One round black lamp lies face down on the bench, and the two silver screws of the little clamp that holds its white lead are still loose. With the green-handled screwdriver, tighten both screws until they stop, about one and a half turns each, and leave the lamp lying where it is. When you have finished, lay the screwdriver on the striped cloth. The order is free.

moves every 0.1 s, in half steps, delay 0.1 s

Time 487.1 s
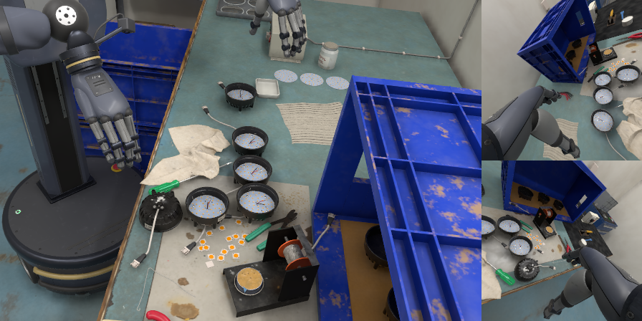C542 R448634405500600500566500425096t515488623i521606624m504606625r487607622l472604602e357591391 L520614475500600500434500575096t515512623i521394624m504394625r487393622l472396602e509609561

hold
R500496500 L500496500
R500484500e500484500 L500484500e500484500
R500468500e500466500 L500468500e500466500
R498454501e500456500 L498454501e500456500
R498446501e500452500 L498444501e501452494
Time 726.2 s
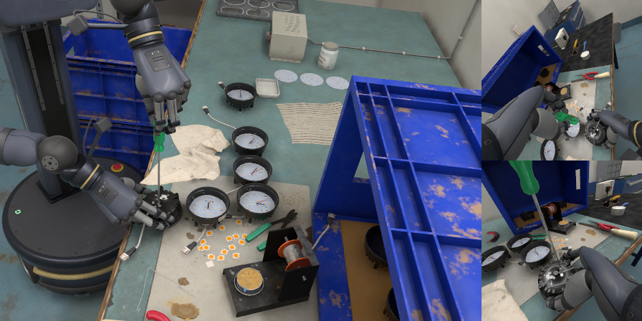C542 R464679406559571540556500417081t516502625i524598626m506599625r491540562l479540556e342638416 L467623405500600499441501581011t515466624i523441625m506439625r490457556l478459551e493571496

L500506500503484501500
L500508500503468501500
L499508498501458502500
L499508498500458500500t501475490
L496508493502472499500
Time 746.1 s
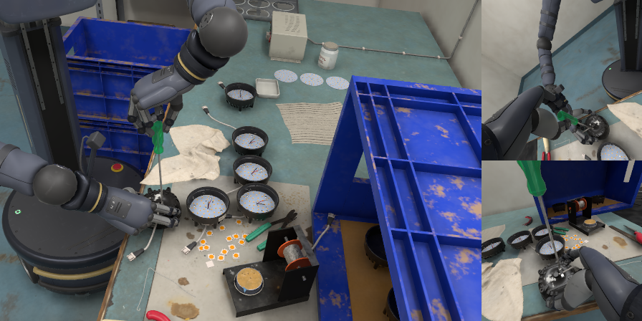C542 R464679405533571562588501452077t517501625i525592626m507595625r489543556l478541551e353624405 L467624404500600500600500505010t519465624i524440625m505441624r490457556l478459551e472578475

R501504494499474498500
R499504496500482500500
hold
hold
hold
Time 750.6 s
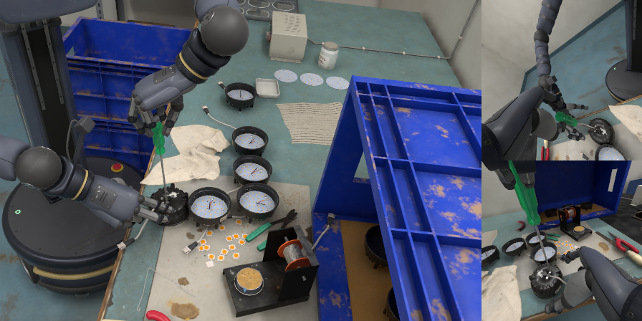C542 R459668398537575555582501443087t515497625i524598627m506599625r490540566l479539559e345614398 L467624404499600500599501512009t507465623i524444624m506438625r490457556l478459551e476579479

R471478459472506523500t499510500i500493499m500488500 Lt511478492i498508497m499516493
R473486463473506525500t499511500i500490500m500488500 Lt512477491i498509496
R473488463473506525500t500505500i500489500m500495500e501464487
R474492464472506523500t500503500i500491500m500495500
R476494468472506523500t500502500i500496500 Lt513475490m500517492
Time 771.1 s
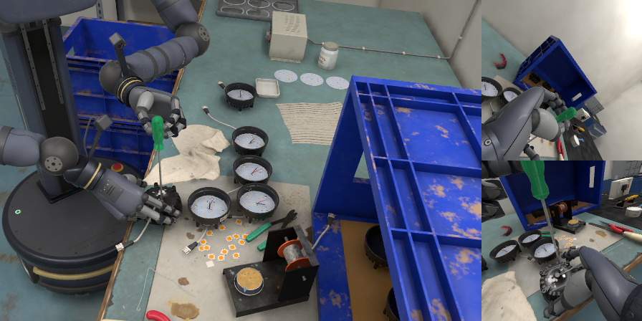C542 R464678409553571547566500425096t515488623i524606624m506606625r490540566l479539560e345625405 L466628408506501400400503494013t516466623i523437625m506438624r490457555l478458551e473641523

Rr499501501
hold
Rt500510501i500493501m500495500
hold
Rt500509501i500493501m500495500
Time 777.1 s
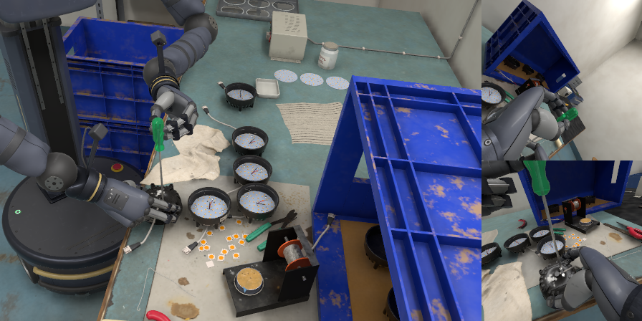C542 R464678409542570557580501440077t516503624i524594625m506597625r490543556l478542551e366592394 L468628408466500406406503534011t515465623i523439625m506439624r490457555l478458551e478641537

Rt500499500i500501500m500501500 L497510499501490502500e474520498
Rt500498500i500502500m500502500 L496510498e477516498
Rt499498500i500504500m500504500
R500500500t499496500i500504500m500505500
Rt498487498i499506500m500507500r500499502l500499501
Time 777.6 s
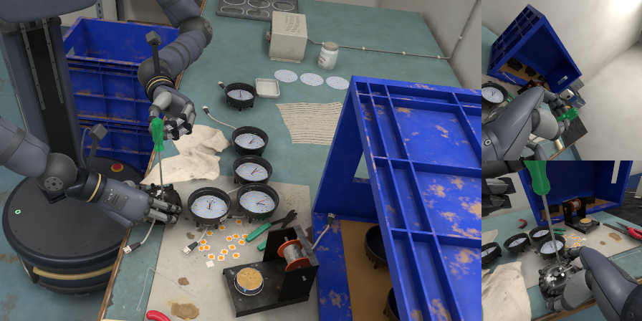C542 R464679408542571557581501441086t517499624i525598625m506601625r490543556l478542551e366592394 L467628408471500404404503529011t516465623i523439625m507439624r490457555l478458551e475643537

Rt498489499i499503500r500498506l501498505
R502496499t499493499i499504500m500501500r500498505l501499504
R500476500t500500501m500498500l501499506
R498454497501500497500t500506501i500498500m500495500r500499506l501499505
R492444491506504491500t500506501i500498500m500499500
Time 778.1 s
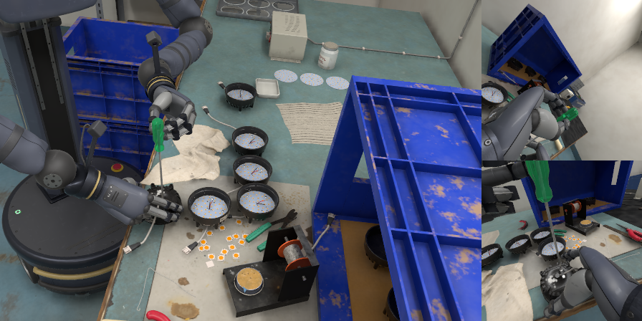C542 R464675408542570557581500441096t515489623i524604625m506604625r490541561l478540556e365591394 L468628408471500404404503529011t516465623i523439625m507439624r490457555l478458551e475643537

R486446485515508486500t500511502i500496501m500498500r500500503
R485458484517512482500t500504501i500496500m500496500r500500501
R487466484518512481500t500507500i500495500m500490500
R488472486518512481500m500495500e472506497
R491472489518512481500t500505499i500496500m500495500
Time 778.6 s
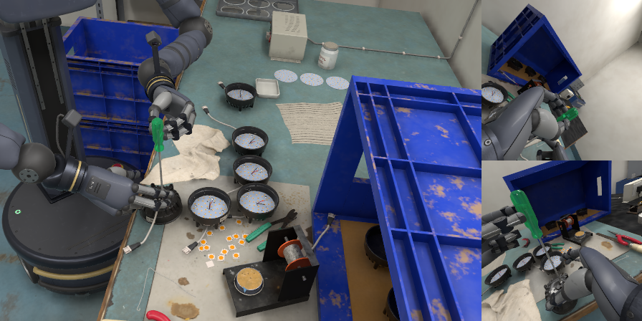C542 R461661404558554561574496433079t515501626i524596625m506595625r490540566l479539559e353589391 L467628408471500404404503529011t516465623i523439625m507439624r490457555l478458551e475643537

R492474491518512481500t500504499i500495500m500495500
R492472491518512481500i500490500m500490500
R492472491518512481500t500503500i500496500m500495500
R493474493518512481500t500508500i500492500m500495500
R493474493518512481500t500508500m500495500
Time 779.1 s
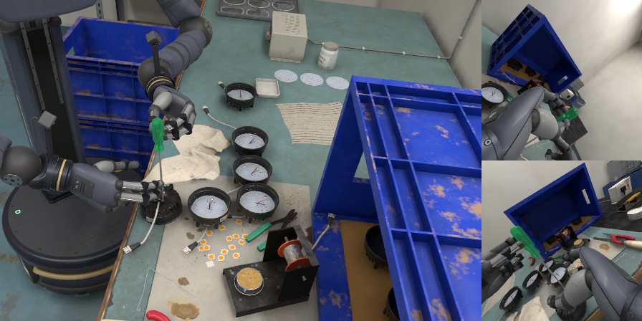C542 R459653402572532561565496424066t515506625i523587625m506588625r490540566l479539559e346593391 L467628408471500404404503529011t516465623i523439625m507439624r490457555l478458551e475643537

R494472494517512482500i500491500m500490500
R494472494517512482500i500495500m500495500
R496470493517514479500t500507500i500491500m500492500e489510502
R497468495517514479500t500509500i500495500e489510502
R501464497517512482500t500509500i500495500m500495500
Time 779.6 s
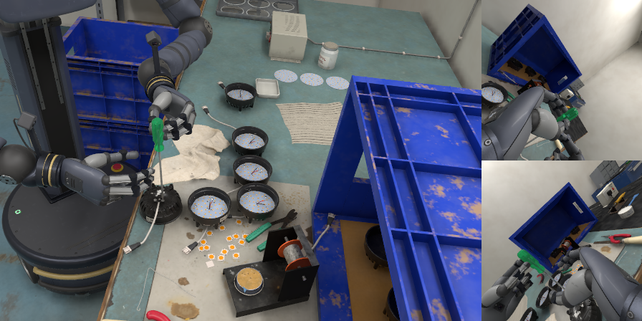C542 R458644401583509555555498417044t515517625i523575626m506577625r490540566l479539559e341597392 L467628408471500404404503529011t516465623i523439625m507439624r490457555l478458551e475643537

R506462501511506488500t500504500i500495500m500495500
R508466504506502494500t500502500i500498500m500498500
R514478507503502498500t500510498i500494499m500494499r500501498l500501499
R521492510t499502500i500498500m500497500r500501500l500500501
R527498516t500504499i500497500l500501500
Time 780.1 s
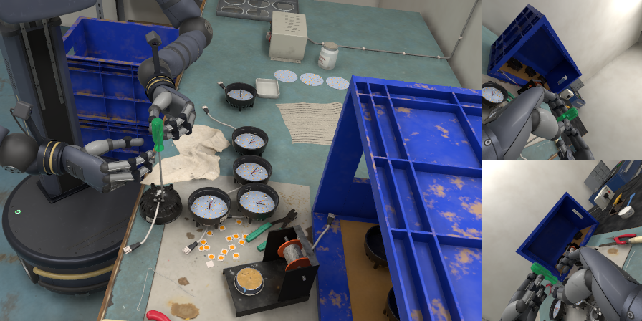C542 R461636402585500552552500415028t515527624i523569625m506570625r490540565l479539559e341598392 L467628408471500404404503529011t516465623i523439625m507439624r490457555l478458551e475644537

R527498516t500497500i500501500r500500501l500500501
R523498513t500498500 Lt504471486m499515493
R517498508i500501500
R509500503
hold
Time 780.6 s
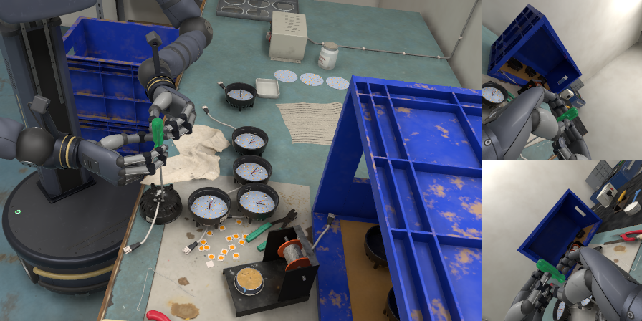C542 R466636405585500552552500415031t515524624i524570625m506570625r490541566l479539560e345599392 L468629408471500404404503529011t516465623i523439625m507439624r490457555l478458551e475644537

hold
Rm500499500
R501500497t500501500i500499500
Rt500507499i500497499m500497499r500500499l500500499
R502500496t500504500i500495500m500495500r500500501l501500500
Rt500504500
Rt500502501m500496501r500500501
Rt500503500i500496500m500495500
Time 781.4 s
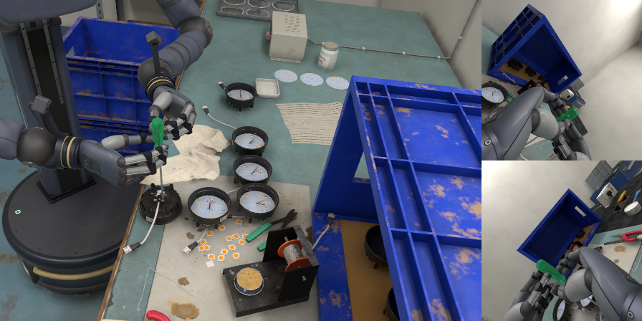C542 R466636405585500552552500415022t515529624i524566625m506565625r490540566l479539560e345599392 L468629408471500404404503529011t516465623i523439625m507439624r490457555l478458551e475644537

Rt500503500i500495500m500495500
Rt500504500m500495500
Rt500504500i501500500m500500499
Rt500501500i500498500m500499500
Rt501508497i499494498m500495497r500500498l500500499
Rt501515494i498490497m500490496r500500497l500500497
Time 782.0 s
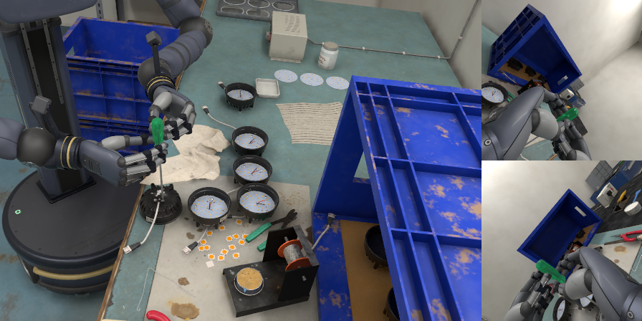C542 R466636405585500552552500415015t515532625i524563626m506562626r490540566l479539560e345599392 L467629408471500404404503529011t516465623i523439625m507439624r490457555l478458551e475644537

Rt502520493i498488496m499488495
Rr500500497 L500508500
Rm499490496r500500497l501500498
Rl501500498
R499504498r500500497l500500498
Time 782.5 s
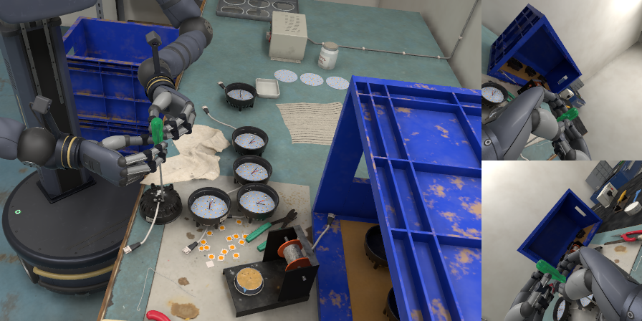C542 R466636405585500552552500415011t515534624i523561625m506559625r491540562l479539556e346599392 L467629408471500404404503529011t516465623i523439625m507439624r490457555l478458551e475644537

R499506498l500500498
R499506498r499500497l500500498
hold
Rt501519493r500501498l500501498
hold
L502502499500500500500
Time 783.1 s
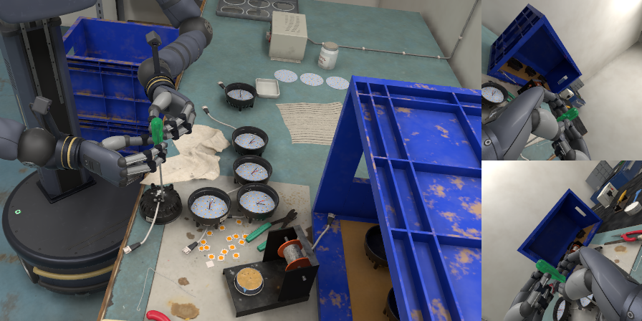C542 R466636405585500552552499415011t516534624i523561625m506559625r491541558l479540552e346599392 L467629408471500404404503529011t516465623i523439625m507439624r490457555l478458551e475644537

Rr499501499l500501499
hold
L500502500
Rt500518493r500501499l500501499 L500500500500500500500
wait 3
Lt503472488i498513495m498514493
Lt501486495i499506498m499507497
Lt501500500i500499500m501500500
Lt501501500i500498500m501498500
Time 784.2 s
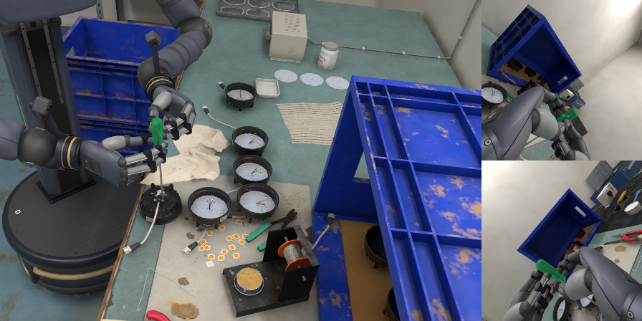C542 R466636405585500552552499415011t516534623i523560625m506559625r490542556l478542551e346599392 L467628408471500404404504529012t515466624i523439625m507439624r490457555l478458551e475644537

Lt500502500i500497500m500497500
Lt500503499i500496500m500496500
Lt499510500i500492500m500492500r500502502l500501502
Li501494500r500501503l500501503
Lm499495501r500502507l501503504
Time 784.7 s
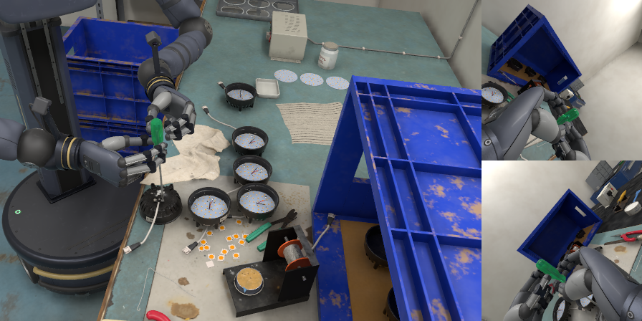C542 R466636405585500552552499415011t516534623i523560625m506559625r490542556l478542551e346599392 L467629408471500404404504529029t515475624i523431625m507431624r490458557l478459552e475644537

Lr500500505l501501505
Li500499501r500501503
R499504503 L499502498501492502500r500500502l500500502
R501504504t499518494r500501500 L496506501502478503500r500500502l500500502e445532486
R502506506 L491504501502468503500r500500502e410548480
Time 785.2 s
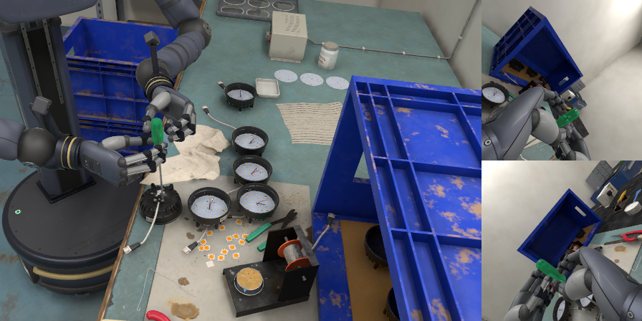C542 R466636405586500552552499414011t516534623i523560625m506559625r490542556l478542551e346599392 L468629408478500403403502522033t515477624i524429626m506429626r490459563l478461557e470646536

R503506508 L491502501501464504500r500500502l500500502e408542472
L496500501501472504500e437524477
Lr500500502
L502500499500496500500r500501501
Lr500501501
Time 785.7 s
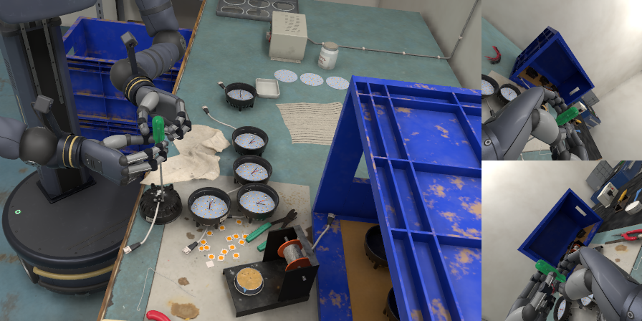C542 R467636406585500552552499415011t516534624i523560625m506559625r490543556l478542551e346600393 L467629408497501400400500503033t515478624i524429626m506429626r490459566l478461559e457652531

L500500500
Li500501500m500501500
L501496497t500498500i500503499m500502499l501500500
L501492497t501494499i500505499m500504499r500500498l501500499
L501492497t500496501i500503500m500503500r499500500l501500500
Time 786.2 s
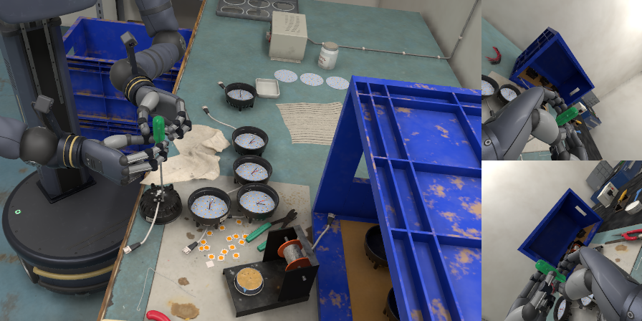C542 R467636406585500552552499415010t516534624i523560625m506559625r490543556l478542551e346600393 L467628408497501400400500503029t515476624i524432625m506431625r490460566l479461559e456652531

L499496498t500500501i500500501m500500501r500500501
Lt500492498i499504499m500504499r500500499l500500499
Lt500499500i500501500m500501500r500500501l500500501
Rt498518493i499491497 Lt500496500i500506500m500505500
Li501503500r500500501
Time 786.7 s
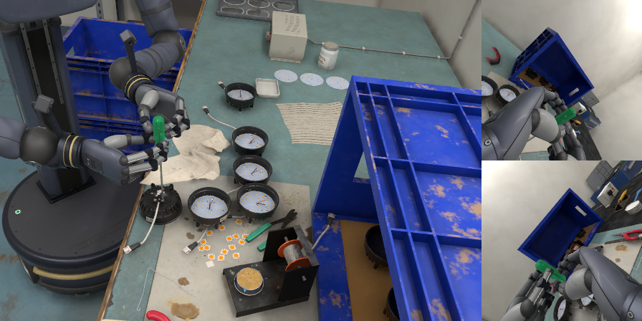C542 R467636406585500552552499415010t516534624i523560625m506559625r490543556l478542551e346600393 L467628408497501400400500503021t515470623i523435625m506434625r490460566l479461559e456652531

Lt500497500i500505500m500505500
Lt500496500i500500499m500500499
Lt500499500i499501500m500501500
Lt501485496i499508498m500507497r500500498l500500498
Lt503473489i498515495m499515494r500500497
R500504500 Lt504466484i497519492m499518491l501500497
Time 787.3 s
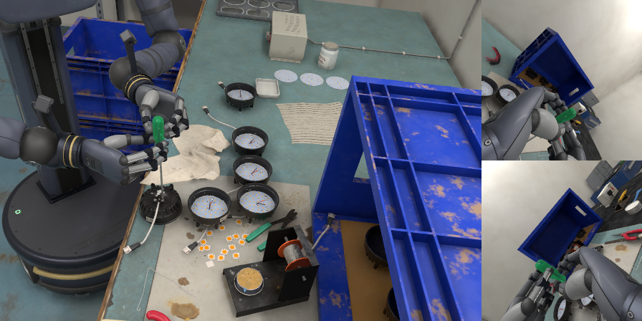C542 R467636406585500552552499415010t516534624i524560625m506559625r490543556l478542551e346600393 L467628408497501400400500503015t515468624i524438625m507437625r490460565l479461558e456652531

Li497518493m499517492r500500497l501499497
Lt504467484i497518493m499518492r500500497
Lr500500497l500500498
Lr500500497l500500498
Ll500500498
Lr500499497l500499498
hold
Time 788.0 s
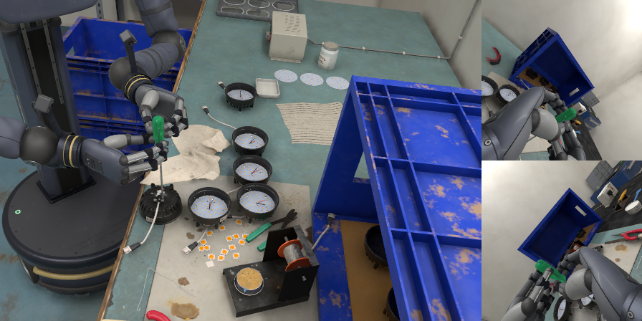C542 R467636406586500552552499414010t515534624i524560625m506559625r490543556l478542551e346600393 L467628408497501400400500503014t516467624i524438625m507438625r490460559l479460553e456652530

Lr500499498l500499498
L502504499
Rt498512496i499494498m500493497 L500508500r500499498l500499498
Rt499504499i500498499m500498499
Rt500499500i500501500m500501500
Rt500498500i500502500m500502500 Lr499498499
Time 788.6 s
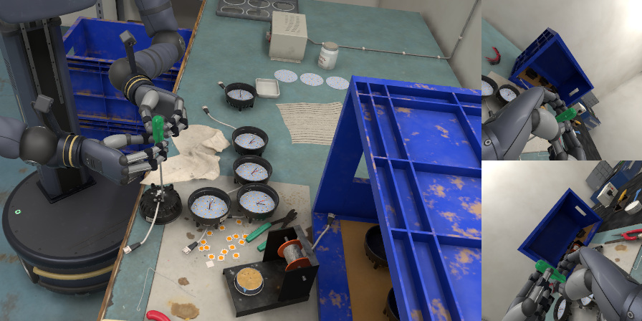C542 R467636406586500552552499414012t515533624i524560625m506560625r490543556l478542551e346600393 L467628408497500400400500503014t516467624i524438625m508438625r490459556l478458551e456652531

Rt500497500i500503500m500503500
Rt500496500i500505500m500505500
Rt500494500i500506500m500507500r500500503l500499501
Ri500505500r500499504l501498505
Rr500496505l500498504
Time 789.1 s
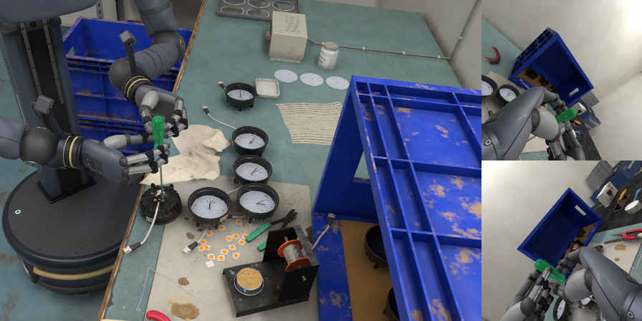C542 R467636406585500552552500415026t515527624i524567625m506567625r490543558l478541552e346600393 L467628408497500400400500503014t516467624i524438625m508438625r490457555l478458551e456652531

Rr500498506l501498506
Rr500500504
R501500502r500501503l501500504 L501506502
Rr500500502l500500502 L502508503500500500500
R499500503
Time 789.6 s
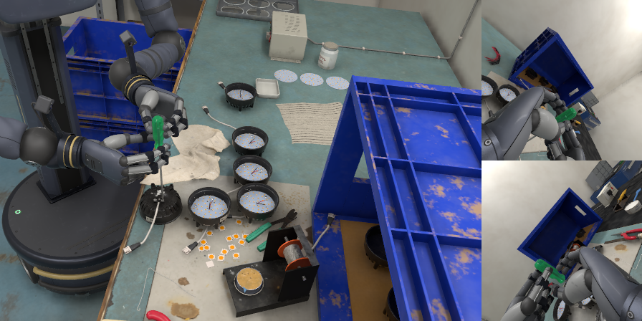C542 R467636406585500552552500415028t515526624i524568625m506569625r490541565l479539559e346600393 L467628408497500400400500503014t516467624i524438625m508438625r490457555l478458551e456652531

Rr500499501l500500501
hold
R502502499r500500501
R501502497498498501500t500493500i500506500m500506500
R490508492494496506500t500485500i500515500m500515500
R481514486491494511500t500478500i500522500m500522500
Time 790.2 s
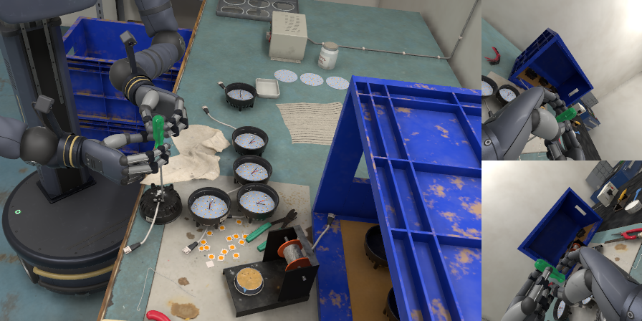C542 R467637407585501552552499415030t515525624i524569625m506569625r490540566l479539560e346600393 L467628408497500400400501503014t516467624i524438625m508438625r490457555l478458551e456652531

R478520485487492516500t500474500i500526500m500526500 L500506500
R481522486485490517500t500475499i499521500m500525500
R488522489483490518500
R494522494483490518500i500505500
R500522500483488518500i500504499
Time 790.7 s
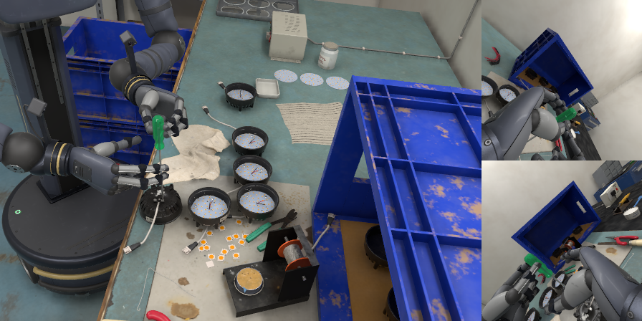C542 R462642404580518557559497419096t515490624i523602625m507604626r490540566l479539560e342595391 L467628408497500400400501503014t516467624i524438625m508438625r490457555l478458551e456652531

R501524502483488518500e514478496
R503524501485490517500i500502499e517478496 Lt502467484
R504522502485490517500
R505524504484490520500
R505524504484490520500
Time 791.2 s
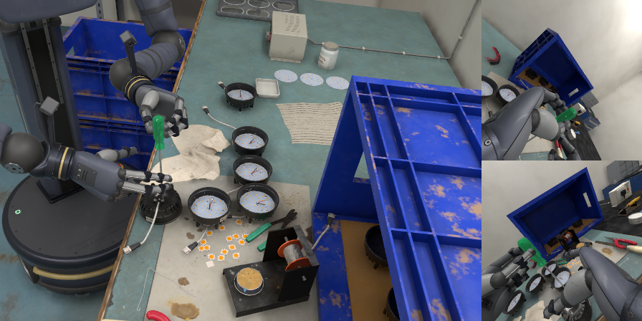C542 R461649404569539561567496426096t515488623i523605624m507607625r490540566l479539560e345590390 L467628408497500400400501503014t516467624i524438625m508438625r490457555l478458551e456652531

R505524504483490518500
R507524503483490518500
R508528504483490518500
R506530506483488518500
R509536506483490518500
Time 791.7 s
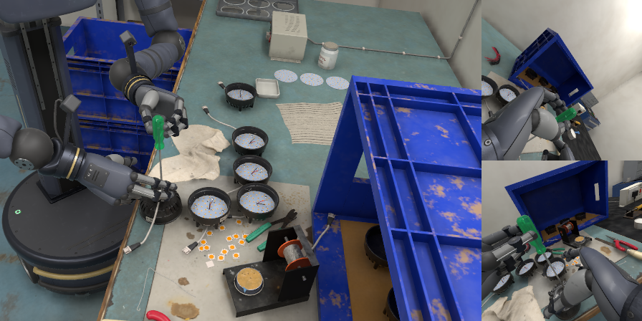C542 R462658405553561559575498434096t515488623i524606624m507607625r490540566l479539560e352587390 L467628408497500400400500503014t516467624i524438625m508438625r490457555l478458551e456652531

R510542508485492517500
R510540508491494511500
R506538506
R502534503
R504526502
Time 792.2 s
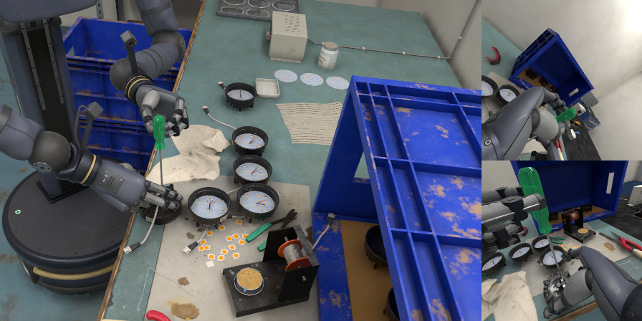C542 R464667407543571556579500439096t515488623i524606624m507607625r490540566l479539560e361586392 L467628408497500400400500503014t516467624i524438625m508438625r490457555l478458551e456652531

R505526504
R506530506
R506532506
R504532502
R501526502
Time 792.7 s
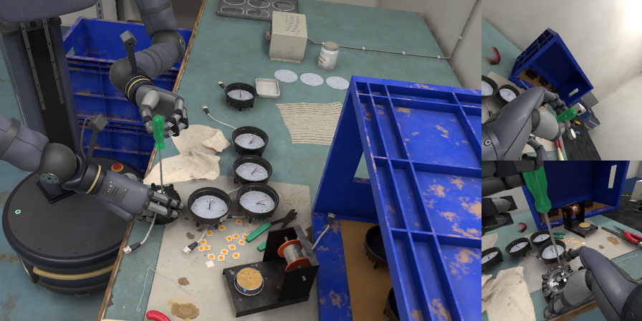C542 R465676409544571556579500439096t515488623i524606624m507607625r490540566l479539560e363594393 L467628408497500400400500503014t516467624i524438625m508438625r490457555l478458551e456652531

R501522502
Re499514503
hold
hold
Rt500504501i500491501m500495500
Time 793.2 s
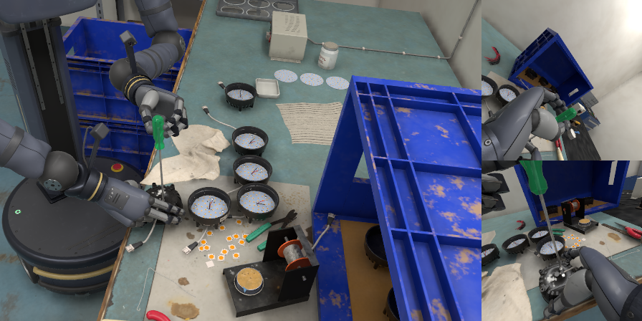C542 R465679409544571556579499439096t515488623i524606624m507607625r490540566l479539560e363597394 L467628408497500400400500503014t516467624i524438625m508438625r490457555l478458551e456653531

hold
Rt500504501i500492501
Rt500507500i500494500m500495500
Rt500506500i500494500m500495500
Rt500505500i500495500m500495500
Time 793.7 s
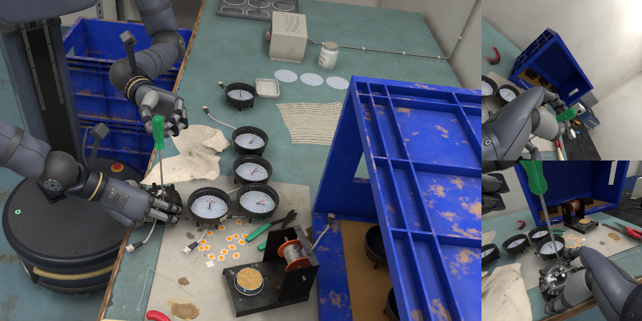C542 R465679409544571556579499439087t515495624i523595625m506600625r490540566l479539560e363597394 L467628408497500400400500503014t516467624i524438625m508438625r490457555l478458551e456653531

Rt500501500i500500501m500495500
Ri500501500m500499500 Lt502468485i498517494m498519491
Rt500515501i500492500m500494500r500500499l500500499
Rt500528500i499485500m500488499r500500497l501500497
Rt501537498i499481500m500483499
Rt501537498i499481500m500483499r500500497
Rt501536498r500500497l501500497 L503504501500500500500
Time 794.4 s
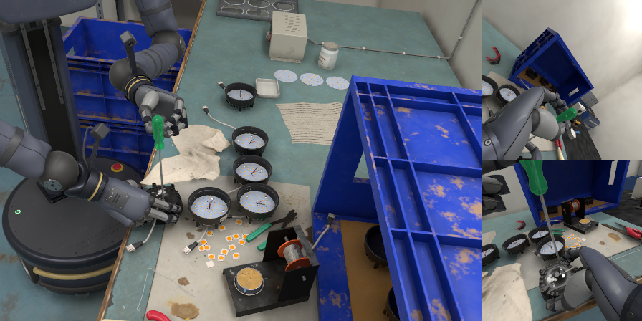C542 R465679409544570556579500439079t516500624i524592625m506596625r490540563l479539557e363596394 L467628408497500400400500503014t517467624i526438625m509438625r490457555l478458551e456653531

Rt500531498i499483500m500485499 Li496516494m496519490
Rt500532498r500500497
Rt500533497i498482500m500484499r500500497l500500498
Rt500534497l500500498
hold
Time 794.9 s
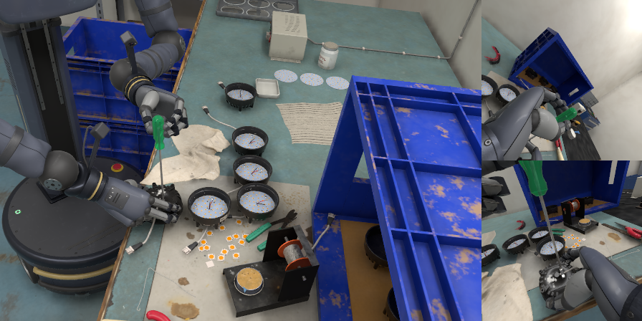C542 R465678409544570556579500439078t516501625i524592625m506596625r491540559l479539554e363596394 L467628408497500400400500503014t517467624i526438625m510438625r490457555l478458551e456653531

Rt501535497i499481500m500483499r499501498l500501498
R501504497 L502506499500502500500
R503504493e501506502 L503506493500504500500
R504504488 L507506488500508500500
R505504482t500535497r500502499l500501499 L507508486501510502500
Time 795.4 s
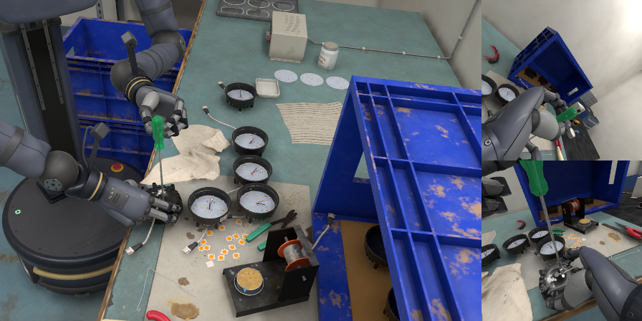C542 R465678409543570556579500439078t517501625i524592625m506596625r490541557l479540552e363596394 L467628407495499400400500505014t517467624i526438625m510438625r490457555l478458551e457652531

R506502480 L509508485503508501500
R504502481 L508508487502508499500
L506508491
R502502492498500501500t498536497
R500502493
